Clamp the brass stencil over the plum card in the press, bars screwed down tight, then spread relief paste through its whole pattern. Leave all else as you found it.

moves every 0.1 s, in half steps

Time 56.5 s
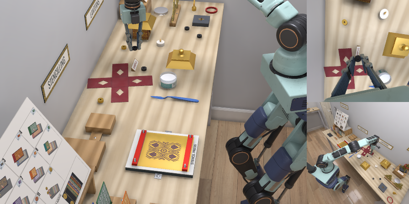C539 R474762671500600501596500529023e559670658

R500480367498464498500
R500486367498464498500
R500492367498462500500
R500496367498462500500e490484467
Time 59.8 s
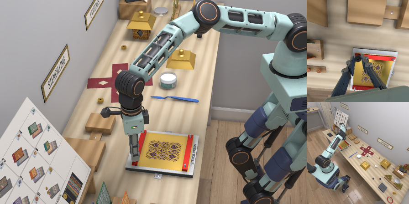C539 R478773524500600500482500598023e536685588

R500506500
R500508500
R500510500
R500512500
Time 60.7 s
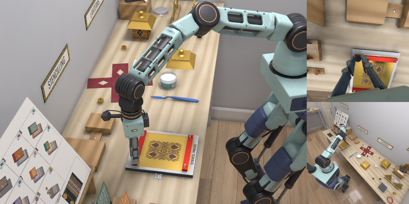C539 R478776524500600500482500598023e535686588

hold
R500504500500548500504
R500504500500598500500
R500504500500618500500
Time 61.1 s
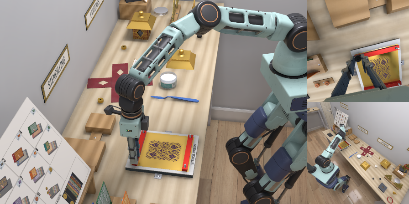C539 R478776524500600500529500596023e536685587

R500504500498620500500e505486493
R500504500500618500500
R500504500500620500500
R500504500500622500500
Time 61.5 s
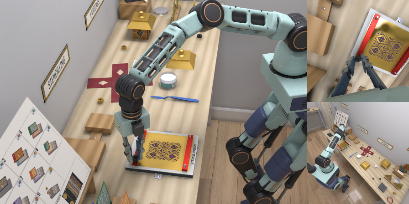C539 R478776524500600500592500538023e538682584

R500504500500618500500e507490489
R500504500500620500500
R500504500500618500500
R500504500500618500500
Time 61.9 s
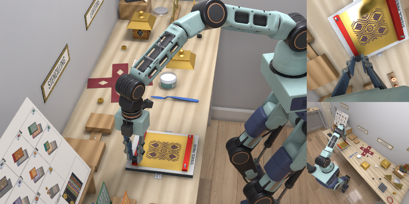C539 R478776524500600500588500452023e539679581

R500504500500620500500
R500504500500620500500
R500504500500620500500e508494485
R500504500500618500500
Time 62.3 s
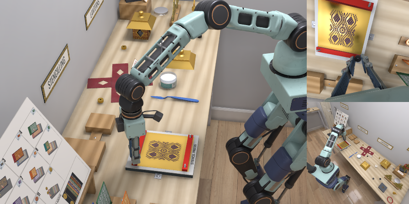C539 R478777524500600500518500402023e542677577

R500504500500620500500
R500504500500620500500
R500504500500618500500
R500504500500618500500
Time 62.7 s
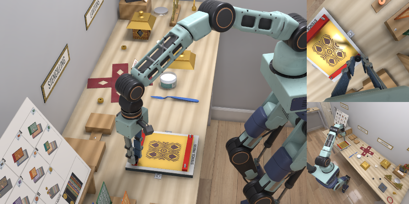C539 R478777524500600500435500424023e544675573

R500504500500620502500
R500504500500622502500
R500504500500616500500e510498485
R500504500500620500500
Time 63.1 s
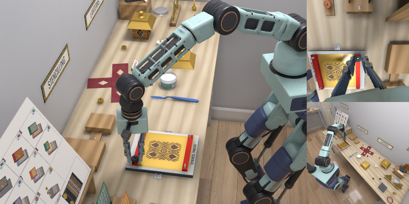C539 R478777524500600500400500493023e547674568

R500504500500612500510
R500502500500570500509
R500502502500524500500
hold
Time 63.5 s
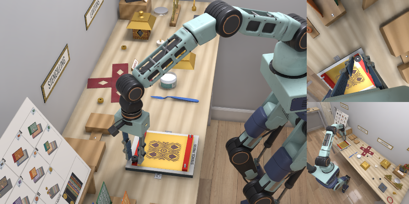C539 R478777525500600500411500545032e548674566

R500500500500492500500
R500500498500450500500
R500500500500406500500
R500500500500386500500
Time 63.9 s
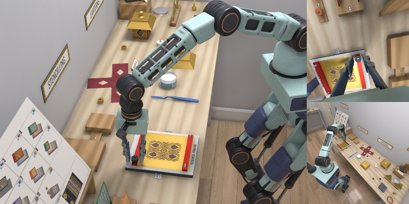C539 R478777524500600500400500499032e547674567

R500500502500380500500
R500500500500382500500
R500500500500384500500e485506526
R500502500500382500500
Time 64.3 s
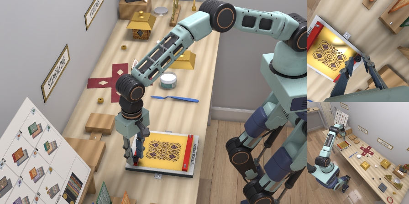C539 R478777524500600500438500421032e545675572

R500502502500382500500
R500500500500382500500
R500498500500384500500
R500500500500382500500
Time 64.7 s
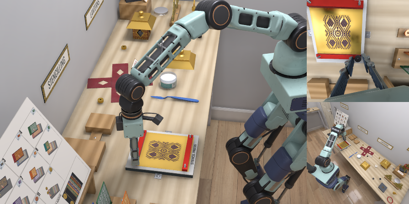C539 R478777525500600500511500401032e542676577

R500502500502382500500e488514522
R500502500502380500500
R498500500500380500500
R500500500500382500500
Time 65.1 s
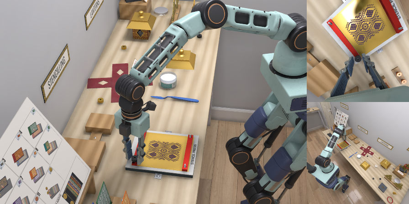C539 R478777525500600500590500456032e540679581

R502500500500384500500
R500500500500382500500
R498500500500382500500
R500500500502382500500e490518517
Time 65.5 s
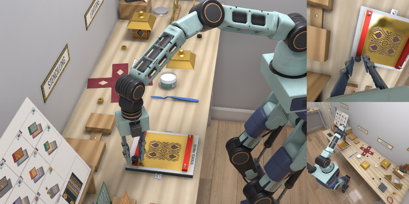C539 R478777525500600500591500542032e538681584

R500500500502380500500
R500500500500382500500
R500502500500392500485
R500500500500434500500
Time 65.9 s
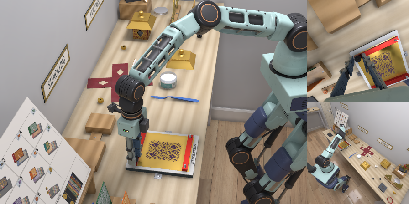C539 R478777524500600500531500595028e536685587

R500500500500476500500
hold
R500500500500508500500
R500500500500550500493
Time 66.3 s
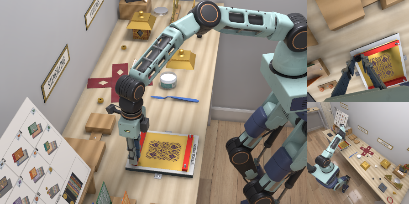C539 R478777524500600500533500594023e536685587

R500500500500594500504
R500500500500614500500e505492491
R500500500500616500500
R500500500500620500500
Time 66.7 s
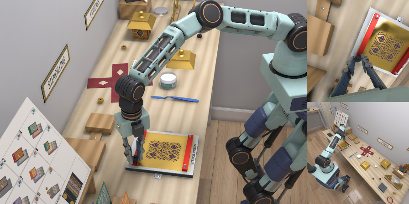C539 R478777524500600500593500537023e537683585

R500500500500618500500
R500500500500618500500
R500500500500618500500
R500500500500616500500
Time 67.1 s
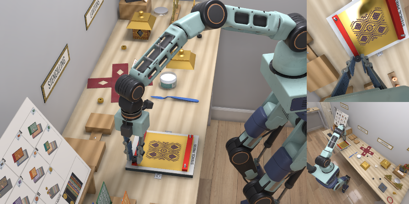C539 R478777524500600500587500451023e539680581

R500500500500616500500
R500500500500618500500e509490487
R500500500500618500500
R500500500500618500500
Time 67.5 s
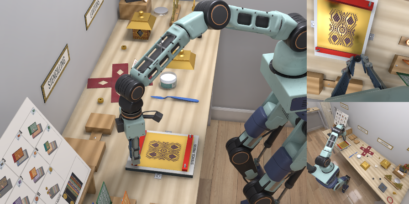C539 R478777524500600500516500401023e541677578

R500500500500620500500
R500500500500616500500
R500500500500616500500
R500500500500620500500e510494483
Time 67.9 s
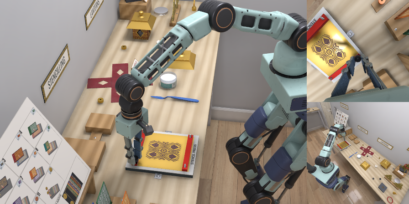C539 R478777525500600499434500425023e544675573

R500500500500618500500
R500500500500618500500
R500500500502616500500
R500500500502618500500
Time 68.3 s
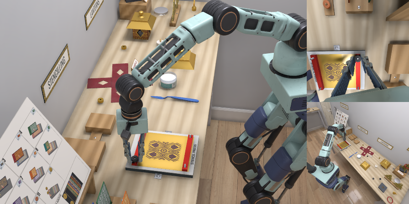C539 R478777525500600500400500505023e547674569

R500500500500610500510
R500500500500568502509
hold
R502500500500504500500
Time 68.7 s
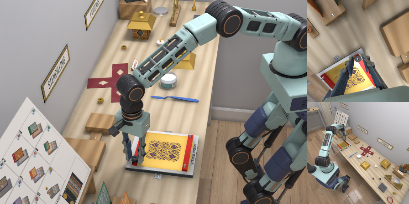C539 R478777524500600500411500545032e549674565

R500500500
hold
hold
hold
R500500500500450500500
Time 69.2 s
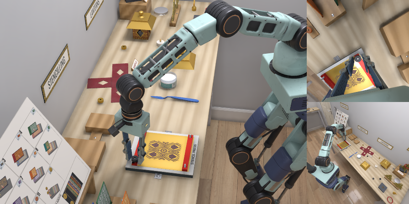C539 R478777524500600500409500542032e549674565

R500500500500400500500e487502524
R500500502502382500500
R500500502502384500500
R500500500500382500500
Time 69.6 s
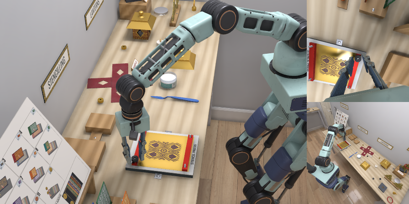C539 R478777524500600500410500456032e546675570

R500500500500382500500
R500500500500382500500
R500500500500382500500e485508524
R500500500500384500500
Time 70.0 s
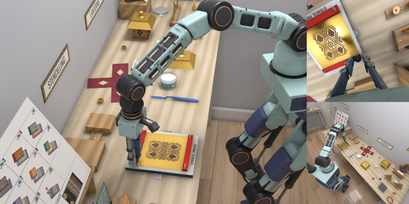C539 R478777525500600500478500403032e543675575

R500500500502382500500
R500500500502382500500
R500502500500384500500
R500502500500384498500e487516524
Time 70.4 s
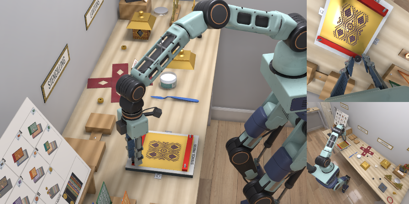C539 R478777525500600500562500421032e541677579

R500500500502382500500
R498500500500382500500
R502500500500382500500
R500500502500384500500
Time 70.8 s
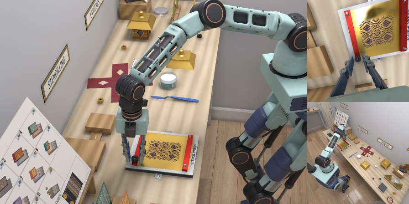C539 R478777525500600500600500498032e539680583

R500500500502380500500
R498500500502382500500e490520515
R500500500500380500500
R500500500500382500500
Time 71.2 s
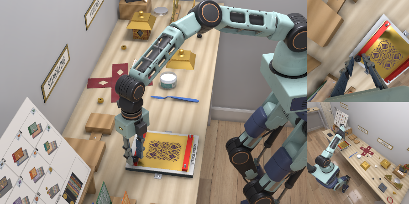C539 R478777525500600500564500577032e537683586

R500502500500390500485
R500500498500432500500
R500500500500476500500
hold
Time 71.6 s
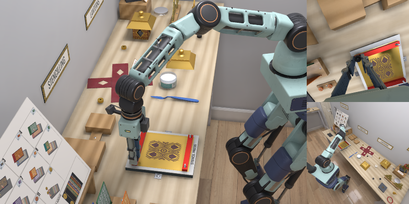C539 R478777524500600500527500596023e536685587

R500500500500508500500
R500500500500550500493
R500500500500594500504
R500500500500616500500e505490491
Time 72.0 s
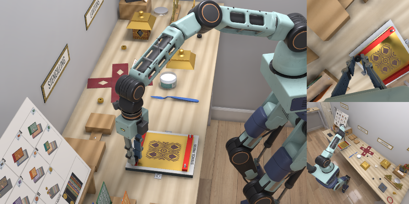C539 R478777524500600500567500574023e537684586

R500500500500618500500
R500500500500620500500
R500500500500618500500
R500500500500616500500
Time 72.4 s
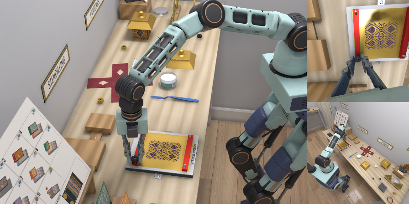C539 R478777524500600500600500493023e538681583

R500500500500616500500
R500500500500616500500
R500500500500620500500e511490487
R500500500500618500500
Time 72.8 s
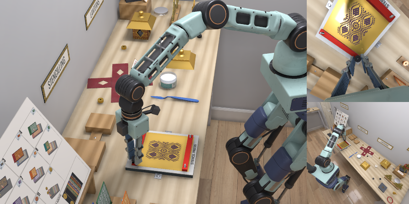C539 R478777524500600500558500419023e540678580

R500500500500620500500
R500500500500620500500
R500500500500616500500
R500500500500618500500e510492483
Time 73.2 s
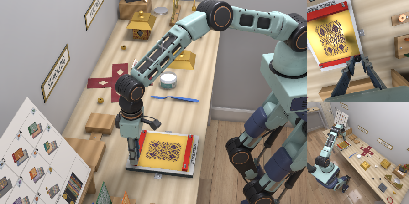C539 R478777525500600500483500401023e543676575

R500500500500618500500
R500500500500616500500
R500500500500616500500
R500500500500618500500
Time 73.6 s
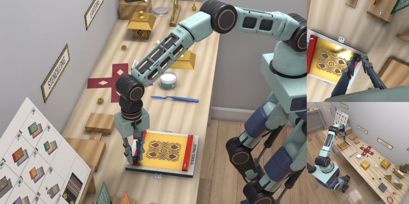C539 R478777525500600499408500461023e545675571

R500500500502616500500
R500500500502618500500e510500483
R500500500500608502510
R500500500500568502509
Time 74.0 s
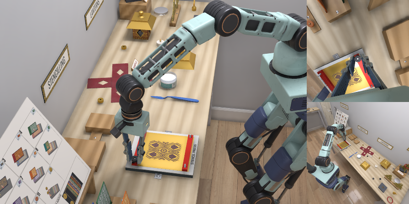C539 R478777525500600500409500541029e548674567

hold
hold
R500500500500492500500
R500500500500450500500
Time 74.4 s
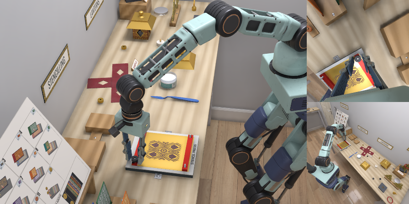C539 R478777524500600500410500543032e548674566

R500500500500406500500
R500500502500386500500
R500500500500386500500
R500500500502384500500
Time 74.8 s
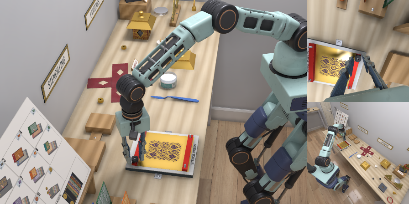C539 R478777524500600500410499457032e546674570

R500500500502382500500
R500500500500384498500
R500500500500384498500e483512526
R500500500500384500500
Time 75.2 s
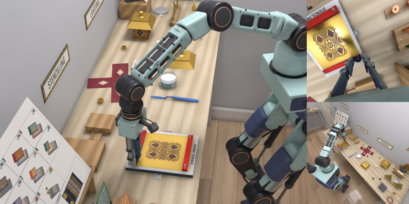C539 R478777524500600500476500403032e543676575

R500500500500384500500
R500502500500384500500
R500502500500382500500
R500500502502384500500
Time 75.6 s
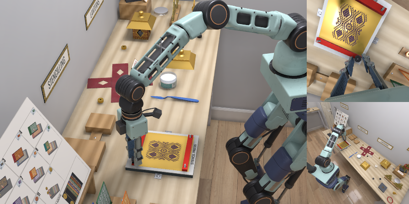C539 R478778524500600500550500413032e541678579

R500498500502384500500
R500500500500384500500e488514522
R500502500500386500500
R500500500500384500500
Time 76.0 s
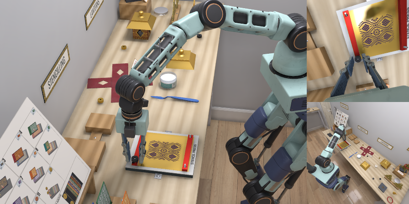C539 R478777525500600500600500494032e539681583

R500500498500382500500
R500502502500382500500
R500500502500382500500e488516518
R500498500500384500500
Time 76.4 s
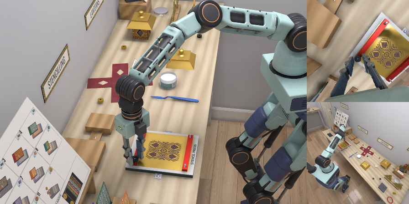C539 R478777525500600500568500573032e537683586

R500500500500384500500
R500502498500382500500
R500502500500392500478
R500500502500430502500
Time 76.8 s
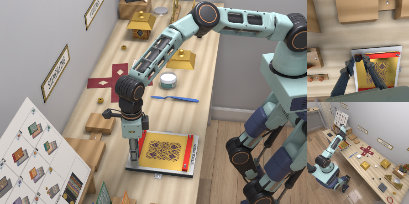C539 R478778525500600500493500600026e535686588

hold
R500498500500496500500
hold
hold
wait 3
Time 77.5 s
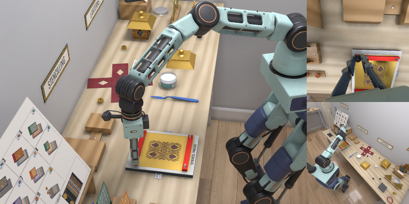C539 R478778524500600500489500599022e535686588

R500496500
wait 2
R500496500500546500500e502496496
R500496500500592500500
R500496500500608500500
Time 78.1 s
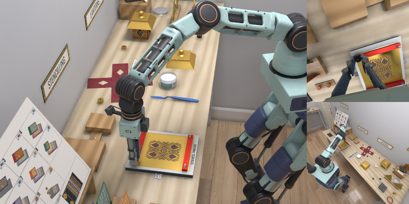C539 R478778524500600500532500595022e536685588

R500496500500608500500e505490491
R500496500500610500500
R500496500500608500500
R500496500500608500500
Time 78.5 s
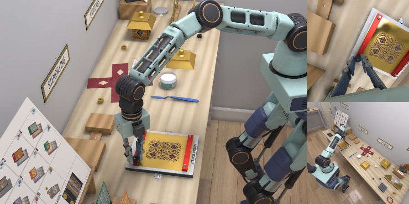C539 R478778524500600500591500541022e537683585

R500496500500610500500
R500496500500610500500
R500496500500608500500
R500496500500610500500e507492489
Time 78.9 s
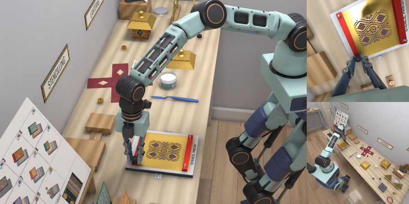C539 R478778524500600500592500461022e539680582

R500496500500608500500
R500496500500608500500
R500496500500608500500
R500496500500608500500
